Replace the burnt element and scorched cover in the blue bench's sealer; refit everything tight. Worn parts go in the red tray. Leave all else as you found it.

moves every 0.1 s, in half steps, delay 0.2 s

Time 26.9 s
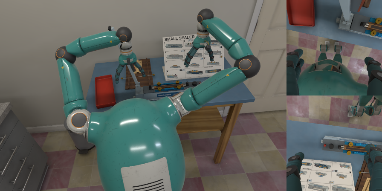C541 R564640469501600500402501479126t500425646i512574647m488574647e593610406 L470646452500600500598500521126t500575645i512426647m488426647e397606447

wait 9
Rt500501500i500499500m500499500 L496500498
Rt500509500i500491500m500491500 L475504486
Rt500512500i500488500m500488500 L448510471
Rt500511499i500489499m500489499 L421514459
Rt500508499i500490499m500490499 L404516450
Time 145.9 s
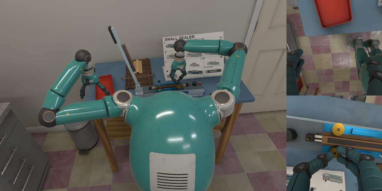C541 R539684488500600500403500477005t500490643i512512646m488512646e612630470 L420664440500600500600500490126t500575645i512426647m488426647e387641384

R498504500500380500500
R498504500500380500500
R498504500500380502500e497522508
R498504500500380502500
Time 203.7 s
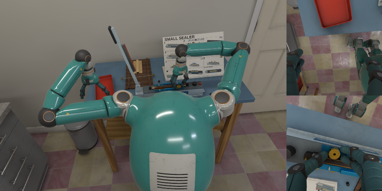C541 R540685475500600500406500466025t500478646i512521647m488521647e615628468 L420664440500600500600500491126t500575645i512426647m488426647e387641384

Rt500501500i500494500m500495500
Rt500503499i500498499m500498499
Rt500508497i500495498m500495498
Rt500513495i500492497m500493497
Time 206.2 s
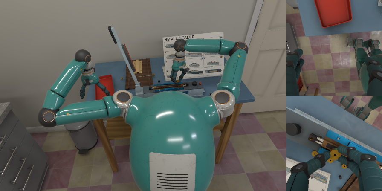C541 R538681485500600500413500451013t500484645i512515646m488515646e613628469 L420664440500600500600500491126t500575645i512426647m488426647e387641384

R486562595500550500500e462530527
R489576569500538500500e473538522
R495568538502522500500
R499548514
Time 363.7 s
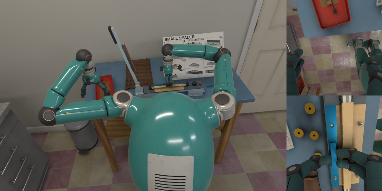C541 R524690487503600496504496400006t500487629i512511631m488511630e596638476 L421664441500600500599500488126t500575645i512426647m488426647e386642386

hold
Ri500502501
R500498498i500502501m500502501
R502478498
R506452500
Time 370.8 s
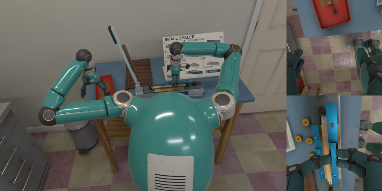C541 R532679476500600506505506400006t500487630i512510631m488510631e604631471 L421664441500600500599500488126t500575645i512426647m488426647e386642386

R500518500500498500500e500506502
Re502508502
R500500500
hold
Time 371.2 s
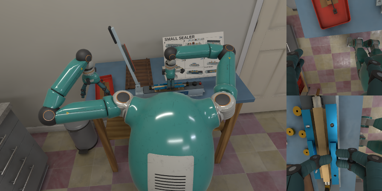C541 R525685474500600506505506400006t500487630i512510631m488510631e600633473 L421664441500600500599500488126t500575645i512426647m488426647e386642386

hold
hold
R500500500498500502500
R498502500496502502500
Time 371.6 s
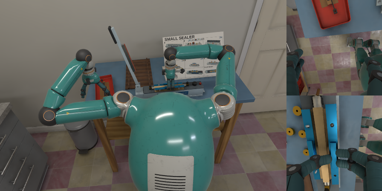C541 R525685474500600506505506400006t500487630i512510631m488510631e600633473 L421664441500600500599500488126t500575645i512426647m488426647e386642386

R498504502496502502500
R500506500
R500508500
R500510500
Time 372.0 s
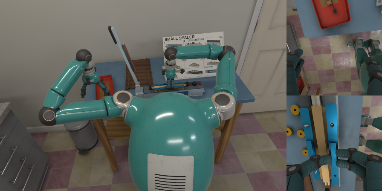C541 R524686474499600504504504400006t500487630i512510631m488510631e600634473 L421664441500600500599500488126t500575645i512426647m488426647e386642386

R500510500
R500510500
R500510500
R500510500
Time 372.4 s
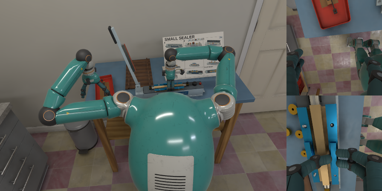C541 R524688474499600504505504400006t500487630i512510631m488510631e600636473 L421664441500600500599500488126t500575645i512426647m488426647e386642386

R500508500
hold
R500500500
hold
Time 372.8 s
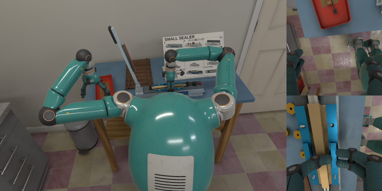C541 R524690474498600504505504400006t500487630i512511631m488510631e600637474 L421664441500600500599500488126t500575645i512426647m488426647e386642386

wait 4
Rt500503498i500498499m500497498
Rt500501500i500499500m500499500
Rt500499500i500501500m500501500
Rt500497500i500503500m500503500
Rt500496500i500504500m500504500
Rt500496500
Rt500497500i500502500
Rt500497501m500501500
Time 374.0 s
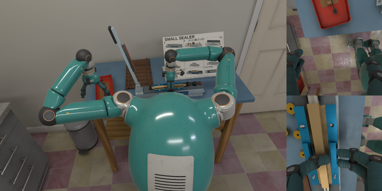C541 R524690474498600504505504400010t500485629i512513631m488513632e600637474 L421664441500600500599500488126t500575645i512426647m488426647e386642386

R500492500
R500472500t500498501
R500456500t500501500m500501500
R500448500
R500454500m500501499
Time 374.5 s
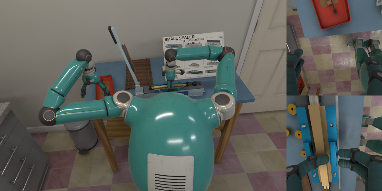C541 R524687474498600504504504400015t500482630i512515631m488514632e600635473 L421664441500600500599500488126t500575645i512426647m488426647e386642386

R500476500t500501500m500500499
R500494500
hold
hold
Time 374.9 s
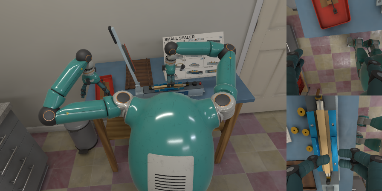C541 R524678474499600504504504400014t500483630i512515631m488515631e600631472 L421664441500600500599500488126t500575645i512426647m488426647e386642386

Rt500499501i500502501m500501501
Rt500489509i500511509m500511509
Rt500471517i500532517m500531517
Rt500455516i500549515m500549515
Rt500455506i500545506m500545506
Rt500469499i500528499m500528499
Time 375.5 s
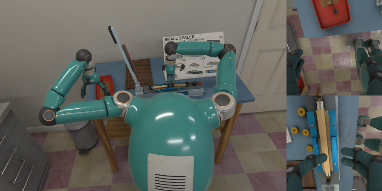C541 R524678474499600504504504400038t500472640i512527641m488527641e600631472 L421664441500600500599500488126t500575645i512426647m488426647e386642386

Ri500513497m500513497
hold
hold
R498500506500510500500t500506500i500494500m500494500
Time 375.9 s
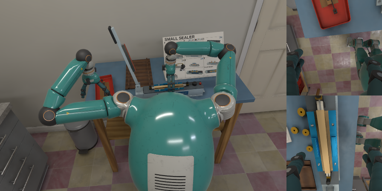C541 R524678474499600504504504400125t500428647i512571648m488570648e600631472 L421664441500600500599500488126t500575645i512426647m488426647e386642386

R495502512498522500500t500512500i500488500m500488500
R493502517498528500500t500511499i500488500m500488500
R495500516498530500500t500509499i500489499m500489499
R493500520500536502500t500507500i500489500m500489500e496492498
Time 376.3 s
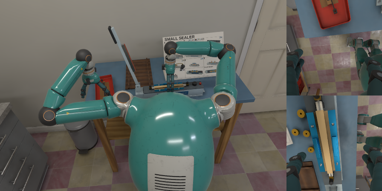C541 R524678475499600504499504400123t500429646i512570647m488569647e599631472 L421664441500600500599500488126t500575645i512426647m488426647e386642386

R492502525498544502500t500506500i500488500m500488500e492490499
R490502529498548500500t500505500i500488500m500488500e490488499
R492502529498550500500t500506500i500488500m500488500
R490502527498550500500t500508500i500488500m500488500
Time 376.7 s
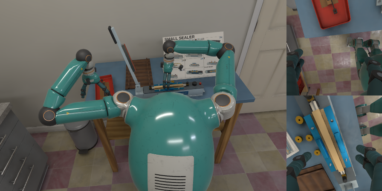C541 R522679480499600503469502405093t500442646i512552647m488552647e598630472 L421664441500600500599500488126t500575645i512426647m488426647e386642386

R490502527498550500500t500509500i500488500m500488500
R490502529498548500500t500509500i500488500m500488500
R492502529498550500500t500509500i500488500m500488500
R492506527500550500500t500509500i500488500m500488500
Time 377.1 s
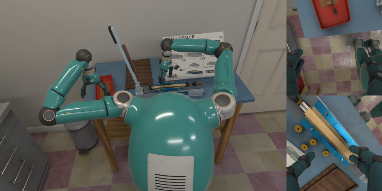C541 R520679486500600502436501423070t500451646i512538647m488538647e595629473 L421664441500600500599500488126t500575645i512426647m488426647e386642386

R490510527500548500500t500511500i500495500m500495500
R490512529498548500500t500512500i500495500m500495500e486496501
R492512529498548500500t500512500i500496500m500497500
R493520522500542500500t500503500i500498500m500498500
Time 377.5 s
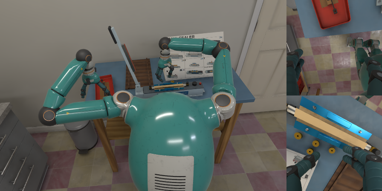C541 R518681492500600501413500451045t500462646i512525647m488525647e591629474 L421664441500600500599500488126t500575645i512426647m488426647e386642386

R493530518500534500500t500504499i500495499m500495499
R495534518498530500500t500505500i500499500m500499500
R495532516498526500500t500504499i500499500m500499500
R497530510500518500500t500506498i500497499m500497499
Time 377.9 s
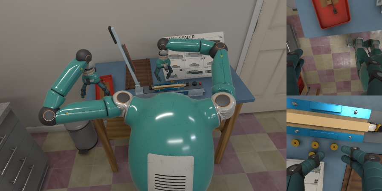C541 R517685497500600500402500481033t500471646i512522647m488522647e589629474 L421664441500600500599500488126t500575645i512426647m488426647e386642386

R498528504t500501500i500499500m500499500
R500528500500502500500t500504499i500498499m500498499
R500524500t500500501i500502501m500502501
R500516500
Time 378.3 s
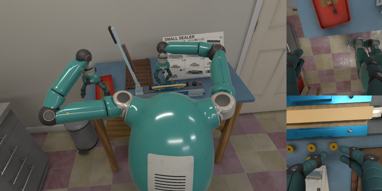C541 R516692499500600500400500495025t500477644i512519646m488519646e588633476 L421664441500600500599500488126t500575645i512426647m488426647e386642386

hold
Ri500501500m500501500
hold
R500502500
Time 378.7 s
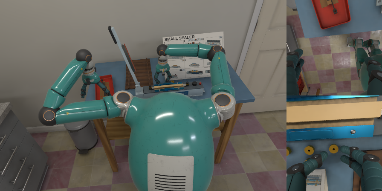C541 R516695499500600500400500495027t500477645i512521647m488521647e588635476 L421664441500600500599500488126t500575645i512426647m488426647e386642386

R502516500500502500500e498498500
R504532500
R504530500
R502522500
R500514500
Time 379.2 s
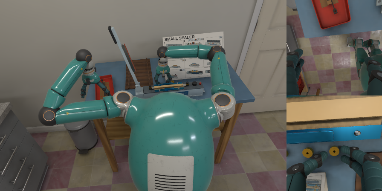C541 R517700499500600499400500496027t500477645i512521647m488521647e588635476 L421664441500600500599500488126t500575645i512426647m488426647e386642386

R500514500
hold
hold
Rt500504500i500496500m500496500
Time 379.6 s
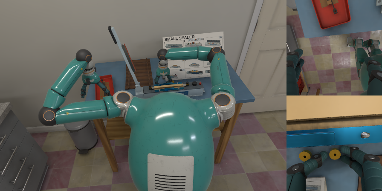C541 R517703499500600499400500496027t500477645i512521647m488521647e588637477 L421664441500600500599500488126t500575645i512426647m488426647e386642386

Rt500505500i500495500m500495500
Rt500505500i500495500m500495500
Rt500505500i500495500m500495500
Rt500501499i500499499m500499499
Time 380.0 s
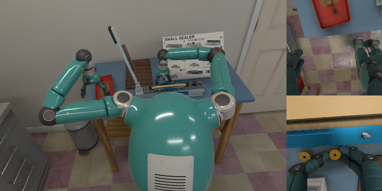C541 R517703499500600500400500496020t500481645i512518647m488518647e588638477 L421664441500600500599500488126t500575645i512426647m488426647e386642386

Rt500504498i500497498m500497498
Rt500508497i500495498m500494498
Rm500494498
Rt500508497m500494498
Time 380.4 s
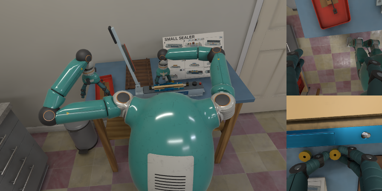C541 R517703499500600500400500496017t500482645i512516646m488517646e588638477 L421664441500600500599500488126t500575645i512426647m488426647e386642386

Ri500494498m500493498
hold
hold
R500484500
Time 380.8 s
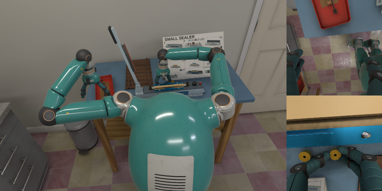C541 R517703499500600500400500496016t500483645i512516646m488517646e588638477 L421664441500600500599500488126t500575645i512426647m488426647e386642386

R498464498
R495438492
R491418485500502500500
R480412465498508500500e487450485
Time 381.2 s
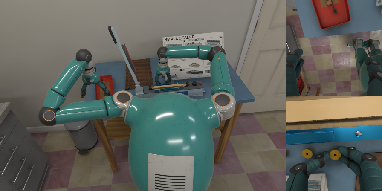C541 R516698499500600499400500496016t500483645i512516646m488517646e588636477 L421664441500600500599500488126t500575645i512426647m488426647e386642386

R471420450496510502500e481448483
R471442450494510502500
R477464457494508500500
R486482477
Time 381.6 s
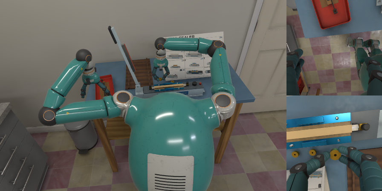C541 R512680491499600498400499502016t500483645i512516646m488517646e586626474 L421664441500600500599500488126t500575645i512426647m488426647e386642386

hold
R500500500
hold
R500502500
R500506500
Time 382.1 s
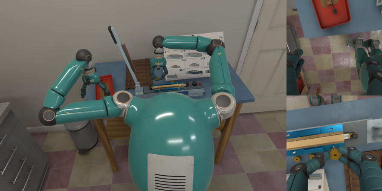C541 R509677487499600496400499504016t500483645i512516646m488517646e584623473 L421664441500600500599500488126t500575645i512426647m488426647e386642386

R500508500
R502510502
R502510502502500500500
R502510500
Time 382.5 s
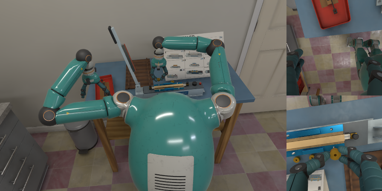C541 R509678487499600496400499504016t500483645i512516646m488517646e584624473 L421664441500600500599500488126t500575645i512426647m488426647e386642386

R502510500
R502510500
R502510500
R500510500
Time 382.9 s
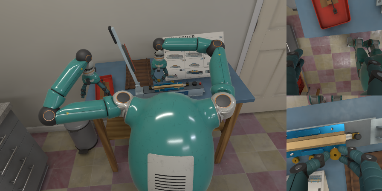C541 R510680487499600497400499504016t500483645i512516646m488517646e584625473 L421664441500600500599500488126t500575645i512426647m488426647e386642386

R500510500
R500510500
R500510500
R500510500
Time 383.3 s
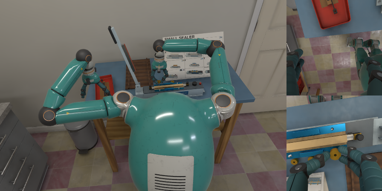C541 R510683487499600497400499504016t500483645i512516646m488517646e585626474 L421664441500600500599500488126t500575645i512426647m488426647e386642386

R500510500
R500510500
R500510500
R500510500
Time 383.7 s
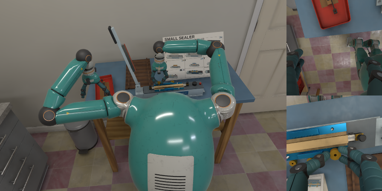C541 R510685487499600497400499504016t500483645i512516646m488517646e585627474 L421664441500600500599500488126t500575645i512426647m488426647e386642386

R500508500
R500500500
hold
hold
hold
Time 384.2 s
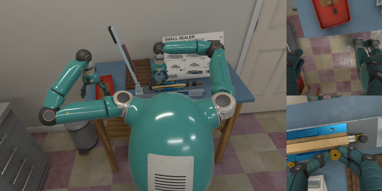C541 R510686487499600497400499504016t500483645i512516646m488517646e585628474 L421664441500600500599500488126t500575645i512426647m488426647e386642386

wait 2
R502500502500516500500
R502500502500534500500
R500500500500552500500
R500500500500562500500
R500500500500544500500
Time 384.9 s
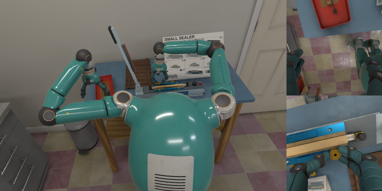C541 R510686487498600497401499516015t500483645i512516646m488517646e585627474 L421664441500600500599500488126t500575645i512426647m488426647e386642386

hold
hold
hold
R500490502502500498500t500503499i500497499m500497499
